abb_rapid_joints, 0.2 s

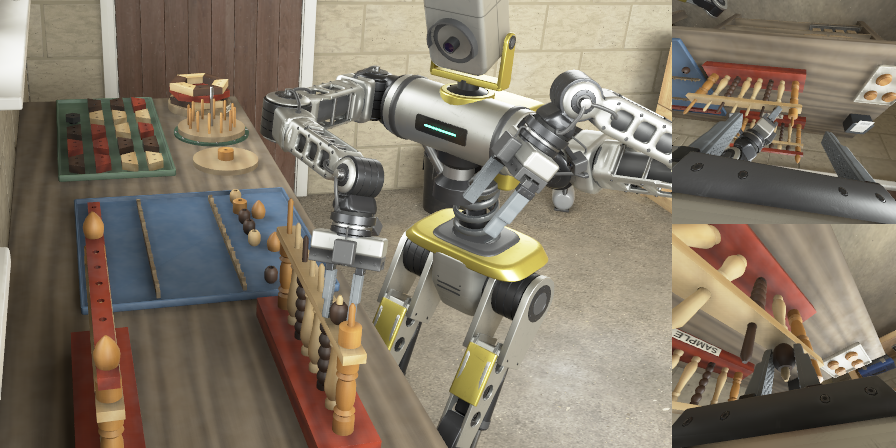R joints 95 -6 -92 68 79 -74 45, 512 137 216, 32 19 -93, -50 86 0, 27. L joints -16 100 52 121 117 -81 4, 367 274 395, 41 -34 -85, 64 77 0, 110. Torso joints 393. Base. Camera 1392 913 918, -67 -61 -43, -69 72 6
T_ROB_R: MoveAbsJ [94.5,-5.9,-91.7,67.5,79.4,-73.9,45.4], vmax, fine, tool0;
T_ROB_R: g_MoveTo 27.3;
T_ROB_L: MoveAbsJ [-16.4,100.4,51.8,121.5,116.7,-81.2,3.5], vmax, fine, tool0;
T_ROB_L: g_MoveTo 110.0;
Set_torso [393.1];
Set_base [0.0,0.0,0.0];

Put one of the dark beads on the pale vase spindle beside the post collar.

T_ROB_R: MoveAbsJ [94.3,-5.8,-91.8,67.5,79.3,-73.7,45.4], vmax, fine, tool0;
T_ROB_R: g_MoveTo 0.0;
Set_base [-0.2,0.0,0.0];
